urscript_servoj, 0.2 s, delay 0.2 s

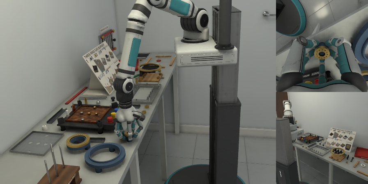R joints -48 56 101 0 23 50, 400 382 29, 0 0 -100, 100 -4 0, 39, tips 0 -28 145, 27 -8 146, 16 22 145, -16 23 145, -26 -9 146. Torso joints 869. Base. Camera 202 1596 735, 11 -92 -37, -99 -8 -8
servoj([-0.8407, 0.9850, 1.7552, 0.0080, 0.4005, 0.8735])
rq_move(192)
set_thumb([0.000, -0.028, 0.145])
set_index([0.027, -0.008, 0.146])
set_middle([0.016, 0.022, 0.145])
set_ring([-0.016, 0.023, 0.145])
set_little([-0.026, -0.009, 0.146])
set_torso([0.869])
set_base([0.000, 0.000, 0.0000])

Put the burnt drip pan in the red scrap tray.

servoj([-0.8398, 0.9460, 1.7772, 0.0073, 0.4175, 0.8733])
rq_move(168)
set_thumb([0.000, -0.035, 0.146])
set_index([0.034, -0.011, 0.146])
set_middle([0.021, 0.029, 0.146])
set_ring([-0.021, 0.028, 0.146])
set_little([-0.034, -0.011, 0.146])
